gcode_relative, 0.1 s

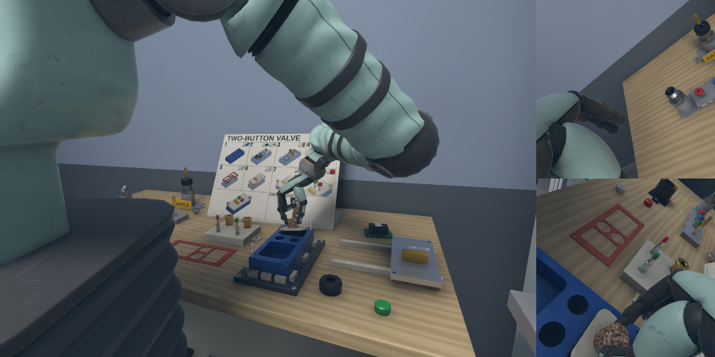R 400 -305 80, -21 -7 -98, 30 94 -13, 10, tips 13 24 104, 14 54 106, 6 38 52. L 429 361 328, 0 0 -100, -100 0 0, 81, tips 13 10 103, 18 -89 104, 3 -90 105. Base. Camera -255 -321 321, 97 11 -21, 10 -99 -3

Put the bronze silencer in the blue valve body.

T1 G91 G1 X0.4 Y0.1 Z-1.3 A-0.3 B0.0 C0.1 S0.0
